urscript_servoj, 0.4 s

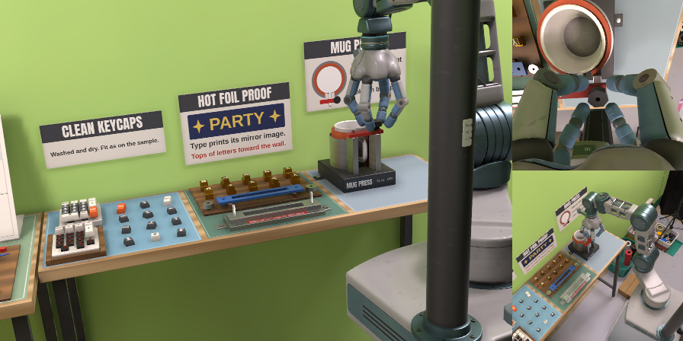R joints 38 -35 5 100 0 75 142, 533 -121 1004, -1 0 -100, -82 -58 0, 41, tips 0 -30 157, 29 0 158, 0 30 157, -30 0 157. Torso joints 535. Camera -628 640 1351, 88 -35 -31, -39 -92 -7
servoj([0.6653, -0.6091, 0.0887, 1.7435, -0.0038, 1.3159, 2.4755])
rq_move(190)
set_thumb([0.000, -0.030, 0.157])
set_index([0.029, 0.000, 0.158])
set_middle([0.000, 0.030, 0.157])
set_ring([-0.030, 0.000, 0.157])
set_torso([0.535])

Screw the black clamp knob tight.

servoj([0.7732, -0.7606, 0.1258, 1.7006, 0.0014, 1.3166, 1.6351])
rq_move(191)
set_index([0.030, 0.000, 0.158])
set_ring([-0.031, 0.000, 0.157])
